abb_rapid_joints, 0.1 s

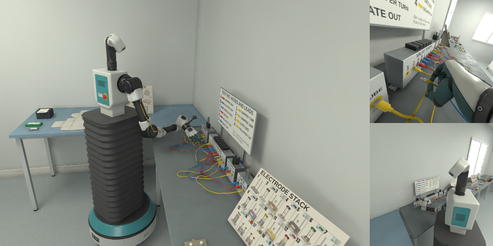R joints 5 15 82 -46 -97 127, 362 -501 56, 20 -50 -85, -55 -77 32, 0, tips 19 35 106, 19 54 109, 7 45 62, -10 43 56, -22 42 50. Torso joints 419. Base. Camera -987 -1387 846, 74 56 -37, 62 -78 4
MoveAbsJ [5.0,14.9,81.7,-45.8,-96.6,126.7], vmax, fine, tool0;
g_MoveTo 0.1;
Set_thumb [19.0,34.6,106.3];
Set_index [18.9,54.0,108.7];
Set_middle [6.5,45.5,62.3];
Set_ring [-9.8,42.8,56.0];
Set_little [-22.0,42.2,50.4];
Set_torso [418.5];
Set_base [0.0,0.0,0.0];

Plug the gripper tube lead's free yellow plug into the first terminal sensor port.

MoveAbsJ [13.8,14.5,67.3,-46.7,-99.7,134.7], vmax, fine, tool0;
g_MoveTo 0.0;
Set_thumb [19.5,46.1,99.8];
Set_index [22.4,39.0,97.7];
Set_middle [6.6,45.5,61.3];
Set_ring [-10.0,43.0,55.5];
Set_little [-21.6,42.2,50.3];
